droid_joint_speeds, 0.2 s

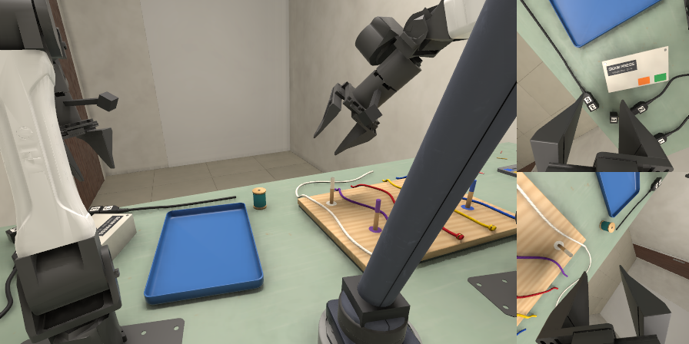R joints 25 -12 120 31 72 50, 334 -77 154, 43 55 -72, 14 74 65, 54. L joints -23 18 82 85 84 30, 344 377 136, -5 -14 -99, -80 60 -5, 60. Camera -194 125 307, 93 -10 -36, -13 -99 -5

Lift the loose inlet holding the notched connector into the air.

[0.60, -0.20, 0.55, -1.04, 0.38, 0.76, 0.28, -0.17, 0.31, -0.28, 0.00, -0.06, 0.52, 0.20]
